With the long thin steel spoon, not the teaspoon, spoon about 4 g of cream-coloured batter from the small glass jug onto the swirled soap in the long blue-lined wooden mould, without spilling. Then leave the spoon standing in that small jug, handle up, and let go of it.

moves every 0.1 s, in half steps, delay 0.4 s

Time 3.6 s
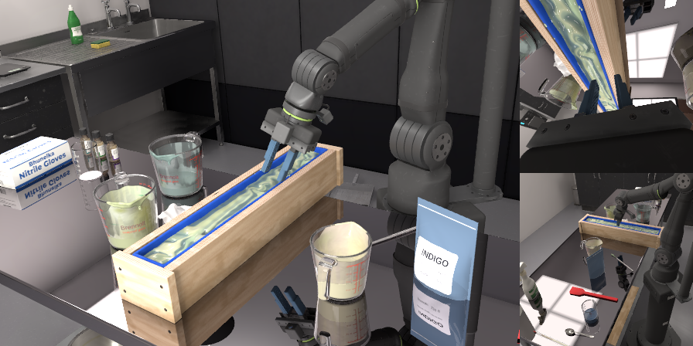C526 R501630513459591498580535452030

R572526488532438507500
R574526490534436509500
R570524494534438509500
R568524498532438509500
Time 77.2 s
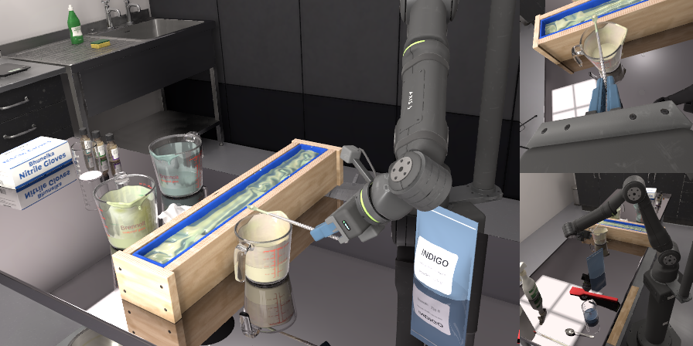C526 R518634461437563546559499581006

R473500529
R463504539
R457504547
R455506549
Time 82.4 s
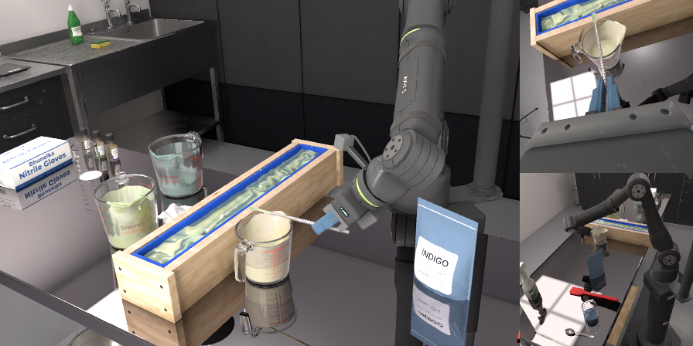C526 R518629461445574540559500581006

R469488523461500447500
R467506523461500449500
R473530519469500459500
R480548515479502469500
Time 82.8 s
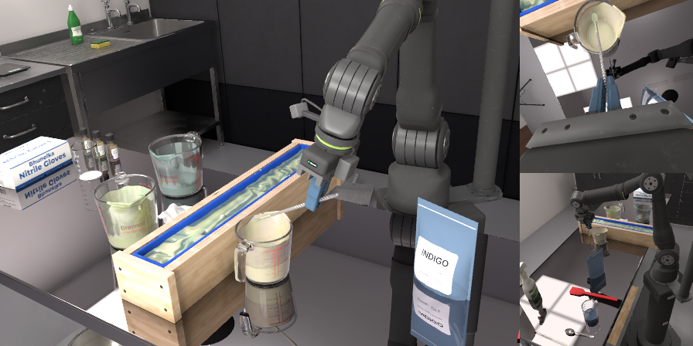C526 R516620463478596516559500581006

R490548510487502482500
R494538506492500490500
R496522502
R496514500504500504500
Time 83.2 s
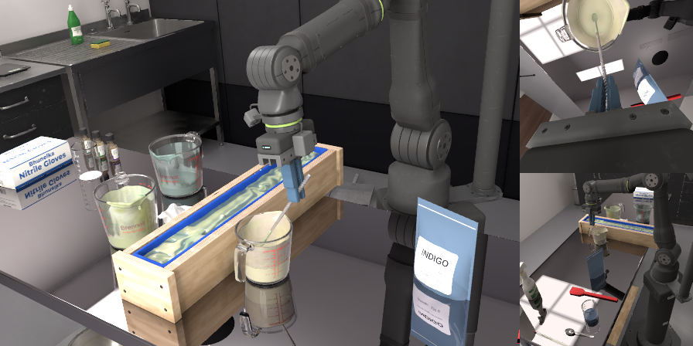C526 R509621468514598489559501581006

R504524490527500535500
R515536478550500565500
R537522467562498584500
R549500463564498586500
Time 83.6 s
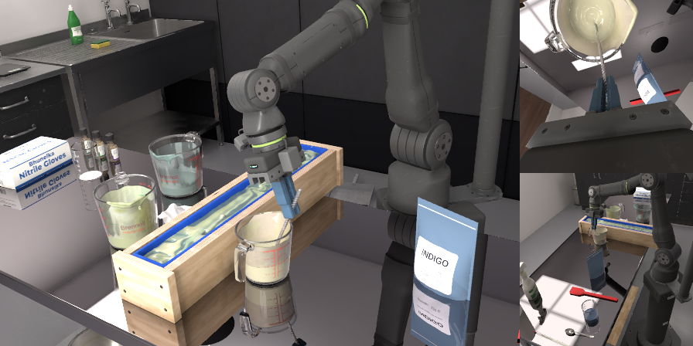C526 R508629469524596482559500581006

R541514471564500588500
R520538489562500586500
R514514494540498559500
R512472494
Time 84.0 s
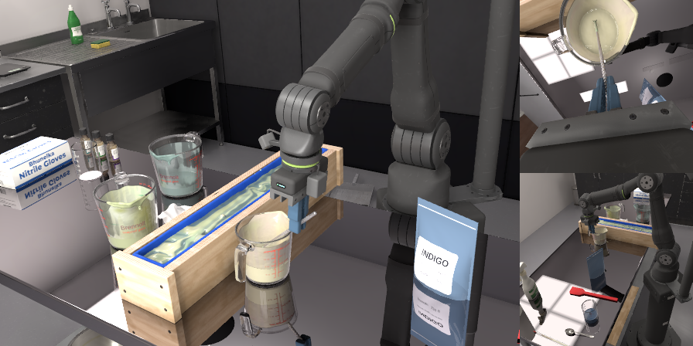C526 R511634466484598513559499581006

R508468498
R504488498
hold
R500500500
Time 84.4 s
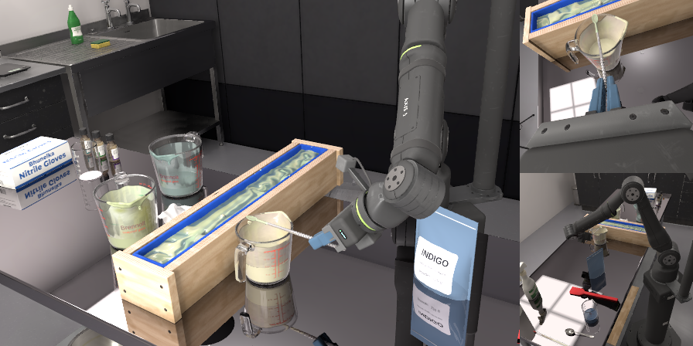C526 R517638462437562546559499581006

hold
hold
hold
hold
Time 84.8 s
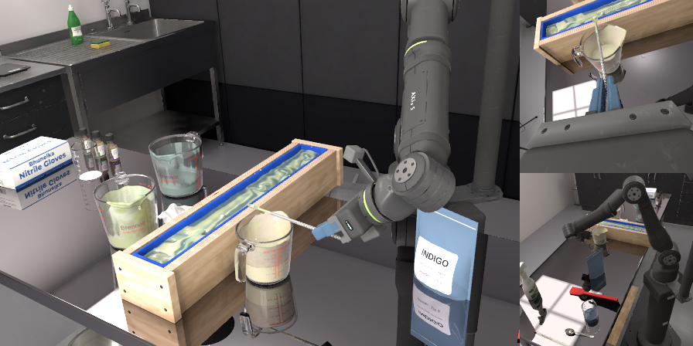C526 R518633461436561547559500581006

hold
hold
R496500504500500502500
R490500510
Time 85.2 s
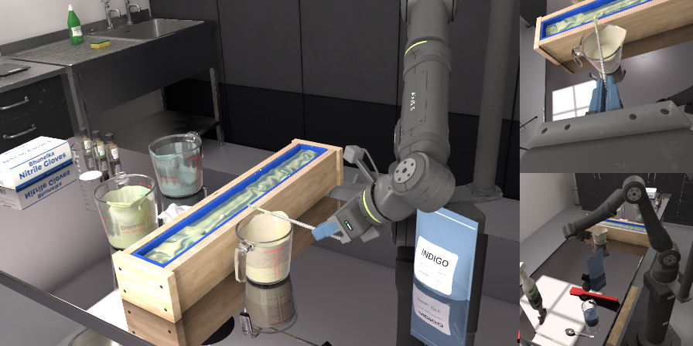C526 R518633461436562547559500581006

R481500517502500502500
R471500525
R459502537
R455504543
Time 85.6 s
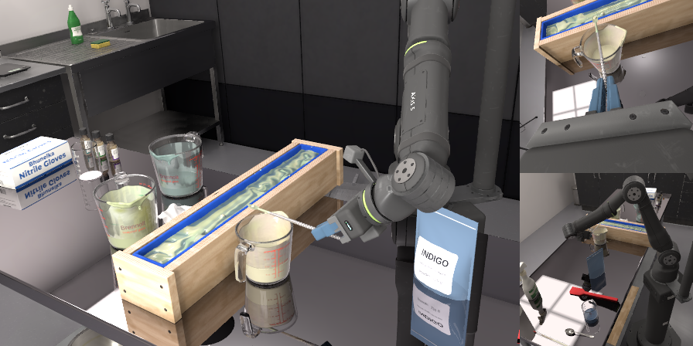C526 R518633462436561547559500581006

R451508545
R453504543498500498500
R465484533486500484500
R475462523475500465500
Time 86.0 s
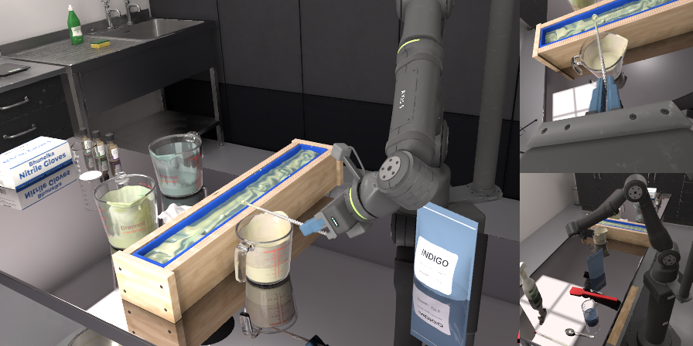C526 R512634467436560547559500581006

R479448519465500453500
R480444515459500447500
R477444517460500445500
R469446521460500443500
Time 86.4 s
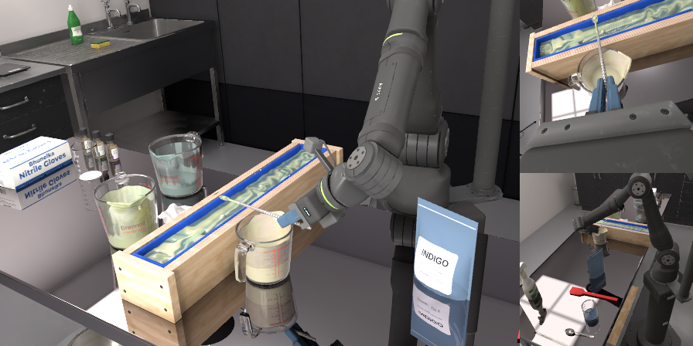C526 R502634476439565545559500581006

R463452525460500445500
R461458527461500451500
R475474517477500471500
hold
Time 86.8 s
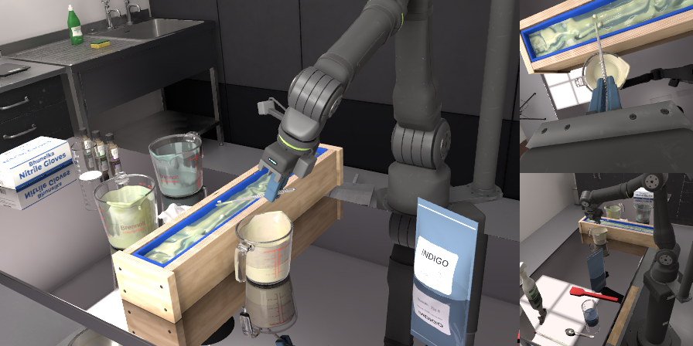C526 R497621480475595519559500581006

R502500498500500498500
R502498500
R504484498
R512468490
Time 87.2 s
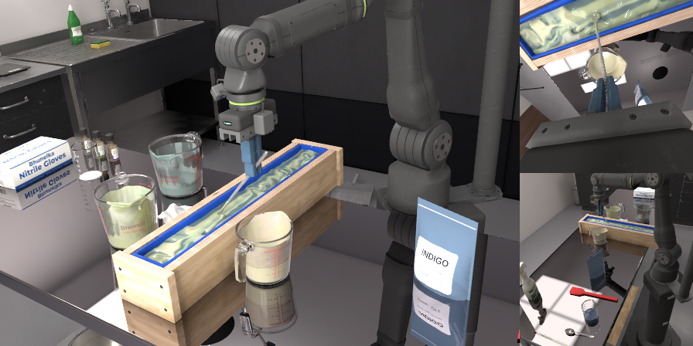C526 R490613485502600497559501581006

R537466467
R562476446
R578490430500500498500
R582506426498500496500
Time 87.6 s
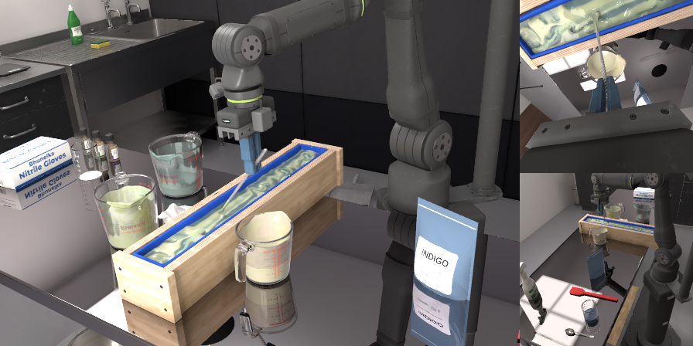C526 R491612485503600497559500581006

R551542453490500486500
R517574482483500477500
R492582502483500477500
R490576506487500482500
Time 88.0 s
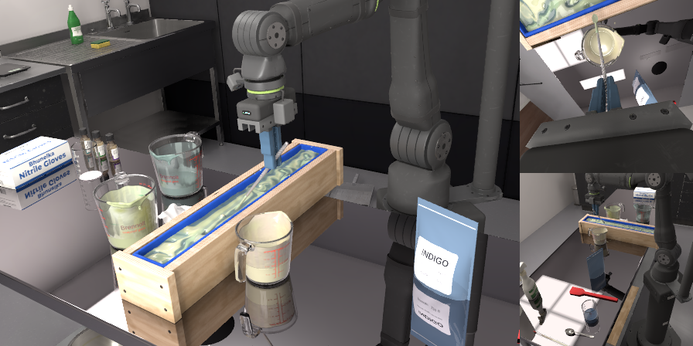C526 R503607474503600497559500581006

R492560506490500488500
R494542506494500492500
R496520504
R496514500504500504500
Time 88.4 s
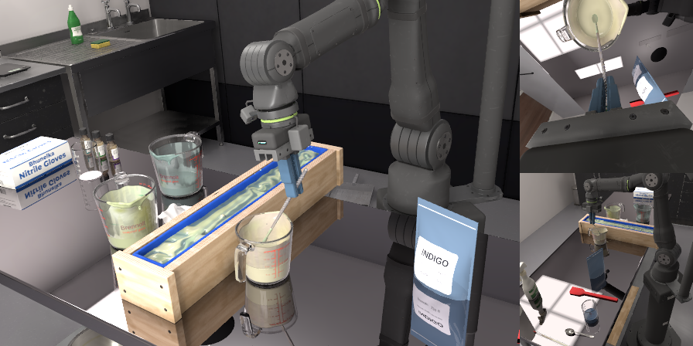C526 R509619468516598488559500581006

R504524490525500535500
R515536480548500565500
R535520467560500582500
R547500461564500588500
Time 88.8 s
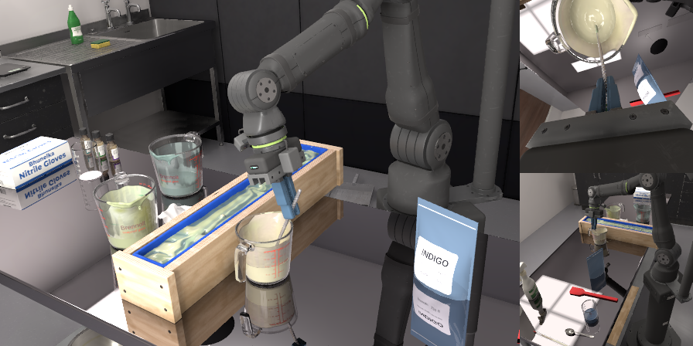C526 R508629469523596484559500581006

R541514473565498590500
R522536489562498588500
R514514494540498559500
R514474492
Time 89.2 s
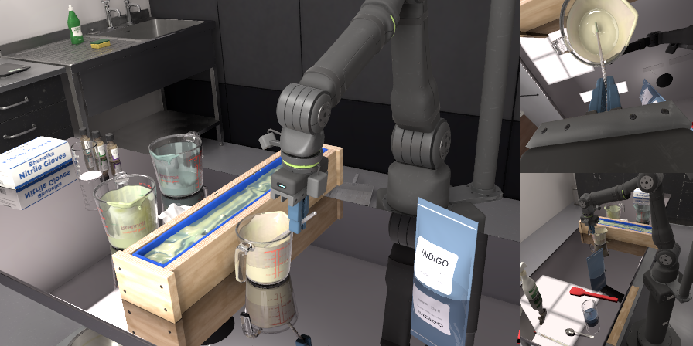C526 R511634466484598513559499581006

R508468498
hold
R500498500
hold
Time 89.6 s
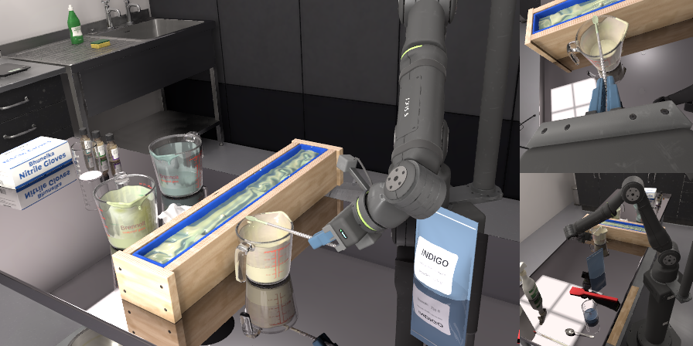C526 R518636462436560547559500581006

hold
hold
hold
hold
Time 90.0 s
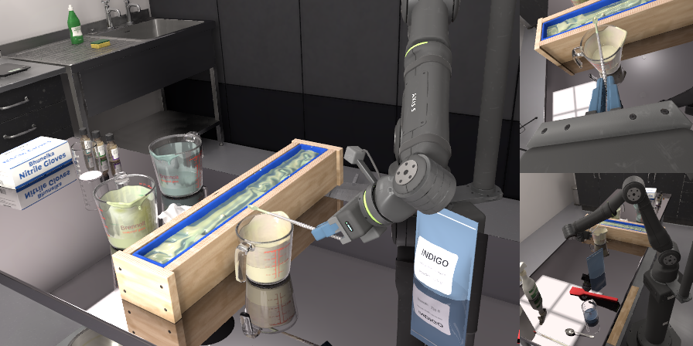C526 R518633462436560547559500581006

hold
hold
hold
hold
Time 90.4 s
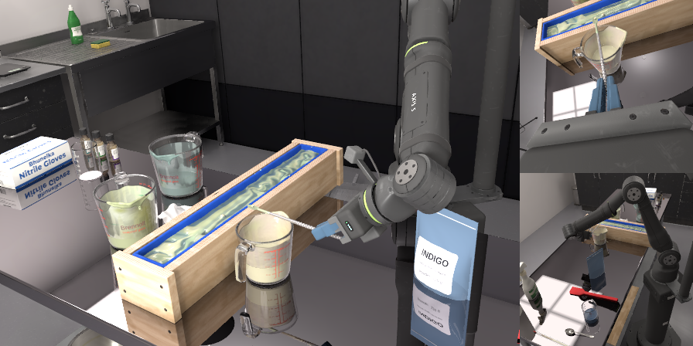C526 R518633461436560547559500581006

hold
hold
hold
hold
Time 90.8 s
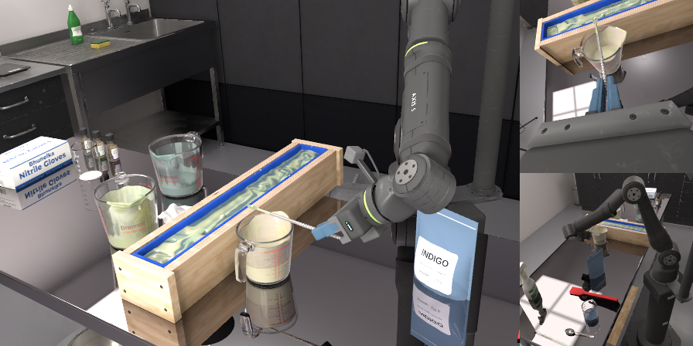C526 R518633462436560547559500581006

hold
R498500502
R494500506502500502500
R482500513
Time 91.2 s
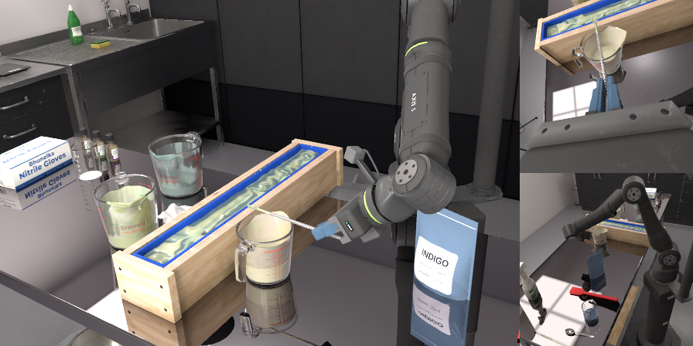C526 R518633462436560547559500581006

R471502523
R459502535
R451504543
R447506543
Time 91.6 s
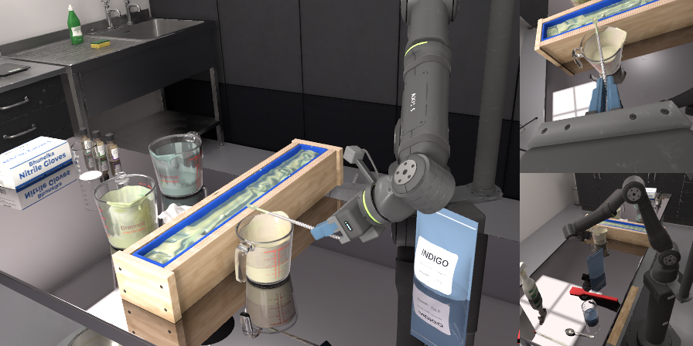C526 R518633462435560547559500581006

R451504541498500498500
R461484531486500484500
R471462525475500467500
R479450519465502453500
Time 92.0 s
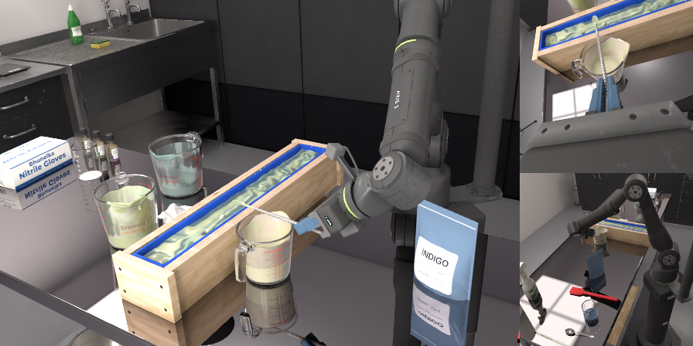C526 R509634469435560547559500581006

R482446515461502447500
R477444517460500445500
R469446521458498445500
R461450525458500445500
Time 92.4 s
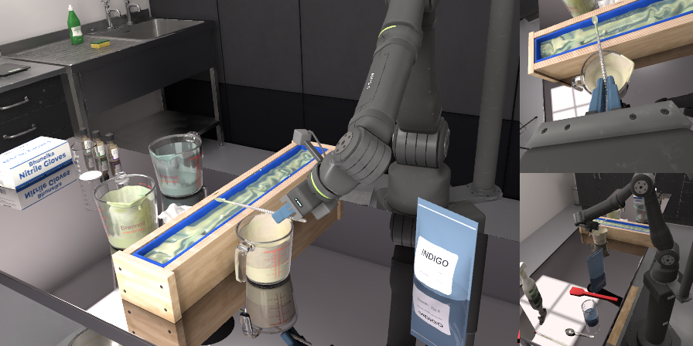C526 R500631476444572541559500581006

R463458525463500451500
R475474517477500469500
R492492506
hold
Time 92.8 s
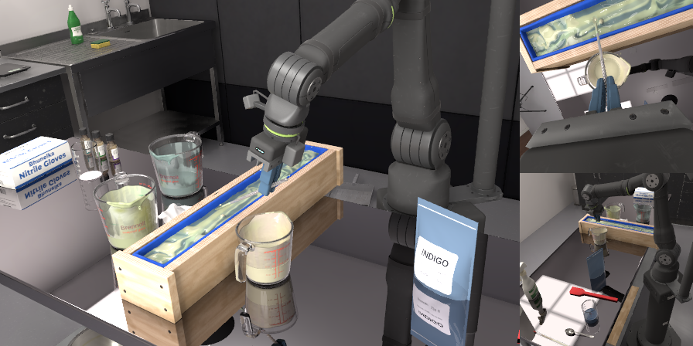C526 R495619480479597515559500581006

R502498498
R504482496
R512468490
R539468471
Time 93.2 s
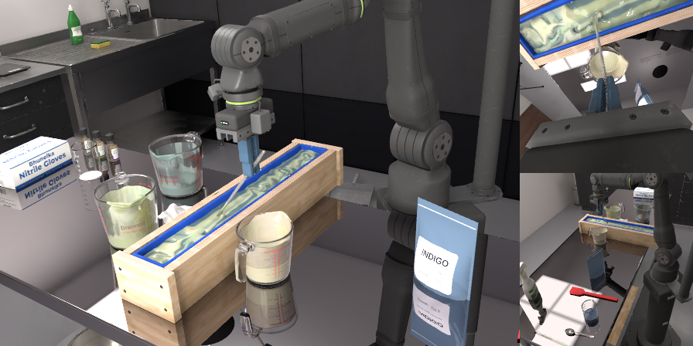C526 R490613484503600497559501581006

R566476448
R584488430500500498500
R586506428498500496500
R557540454490500486500
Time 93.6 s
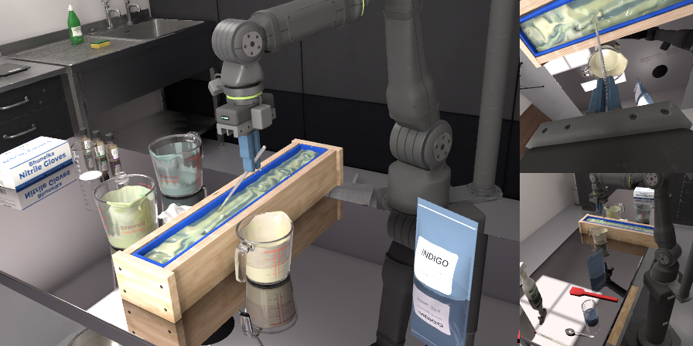C526 R491610483502600498559500581006

R518572485483500477500
R496586500483500475500
R490576508487500482500
R490558508490500488500
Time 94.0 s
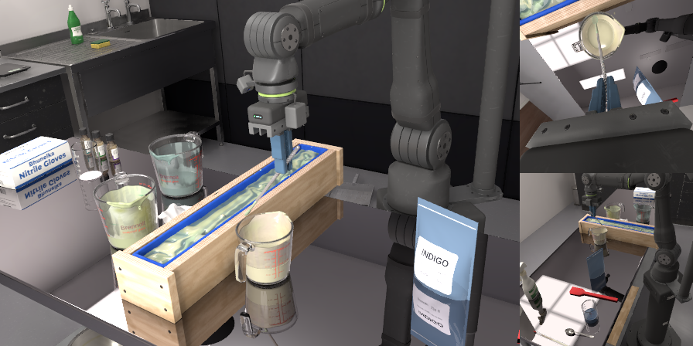C526 R507607470503600498559500581006

R494540504492500494500
R498524502496500496500
R500512502504500504500
R508520492527500535500
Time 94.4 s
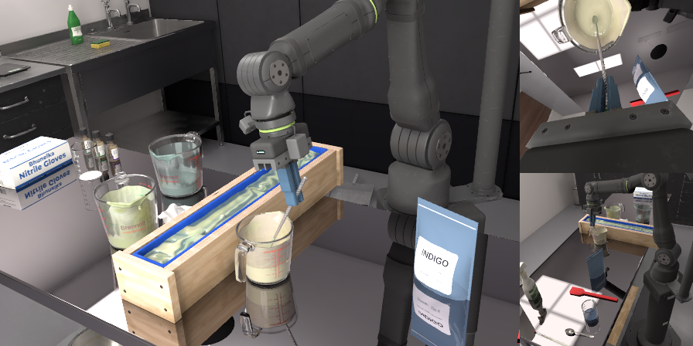C526 R509623468519597487559500581006

R521530481550500565500
R537522469562500582500
R545512463565498590500
R535524473565498590500
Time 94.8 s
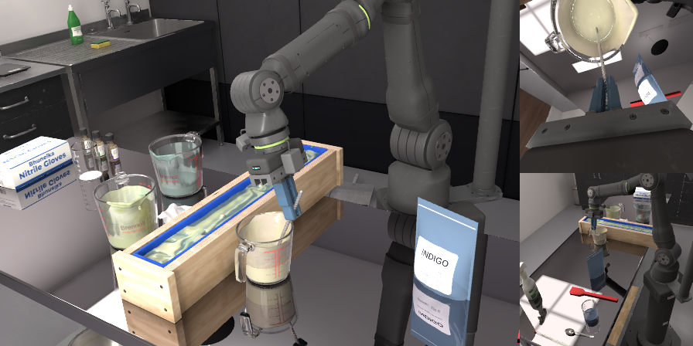C526 R508629469521597485559500581006

R520534485562498588500
R512506490538498557500
R512470494511500518500
R506470498
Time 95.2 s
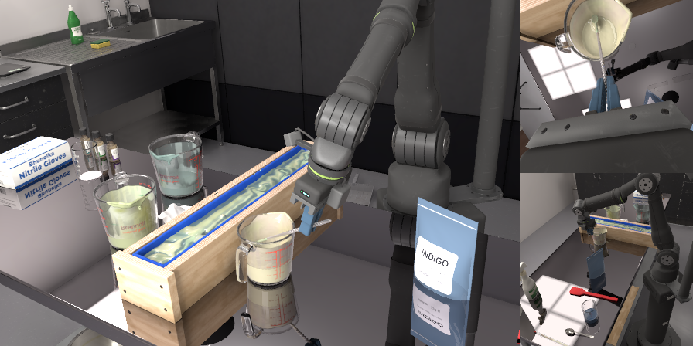C526 R515634464467591526559498581006

R502488498
hold
hold
hold
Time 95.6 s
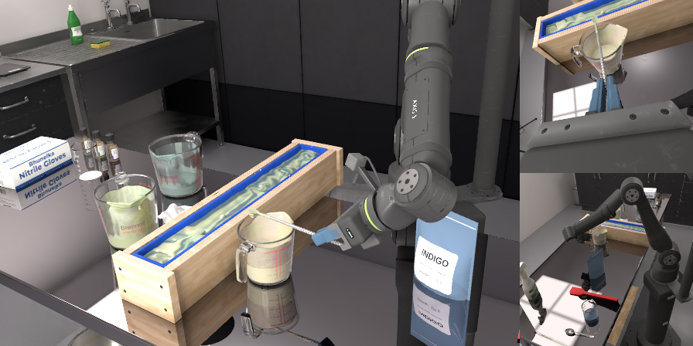C526 R518635461435559547559500581006

hold
hold
hold
hold
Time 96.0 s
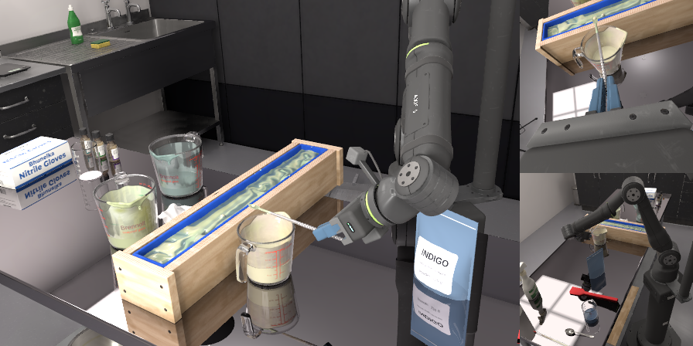C526 R519633461435560547559500581006

hold
hold
hold
hold
